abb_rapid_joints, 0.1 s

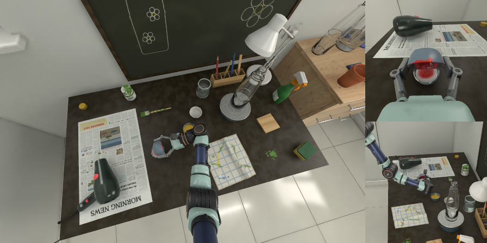R joints 19 21 53 69 -107 68, 406 80 76, -6 97 -25, 100 7 0, 73. Torso joints 277. Base. Camera 254 -13 784, 35 -8 -93, -23 -97 0
MoveAbsJ [19.0,21.1,53.4,68.9,-107.0,68.3], vmax, fine, tool0;
g_MoveTo 73.5;
Set_torso [277.4];
Set_base [0.0,0.0,0.0];

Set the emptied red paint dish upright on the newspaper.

MoveAbsJ [19.4,21.8,50.5,70.4,-107.1,67.1], vmax, fine, tool0;
g_MoveTo 64.2;
Set_base [0.0,0.1,0.0];
